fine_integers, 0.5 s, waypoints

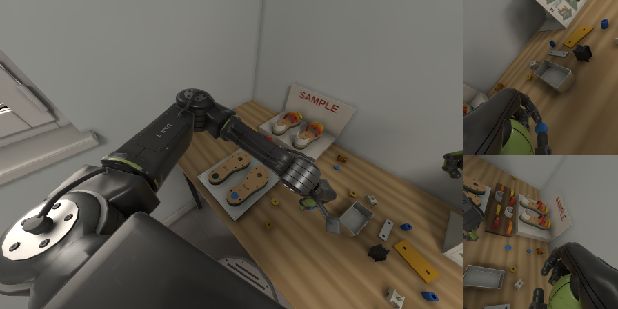R 460 -301 252, -1 -1 -100, 76 65 -1, 10, tips 17 29 106, 17 65 108, 7 44 74, -10 40 66, -21 39 60. L 382 -87 63, 0 0 -100, -70 72 0, 7, tips 18 -31 107, 18 -61 108, 7 -45 63, -10 -43 56, -22 -42 51. Base. Head 29 49. Camera 93 35 534, 58 32 -75, 48 -88 0
45956,-30061,25177,-13105,-28524,158,1030,1731,2901,10607,1747,6509,10764,656,4353,7384,-995,4039,6574,-2133,3899,5975,38173,-8710,6278,11799,-29101,-58,675,1759,-3128,10652,1785,-6119,10833,669,-4486,6285,-1003,-4329,5579,-2200,-4225,5081,0,0,0,4995,8505

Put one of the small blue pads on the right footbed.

45901,-30034,25206,-13119,-28545,160,1067,1735,2933,10571,1754,6505,10742,654,4361,7402,-998,4043,6590,-2105,3901,5975,38129,-8694,6308,11803,-29113,-58,0,1659,-3428,10452,1884,-5468,10484,669,-4488,6276,-1014,-4353,5566,-2147,-4183,5111,431,4272,2727,4984,8503
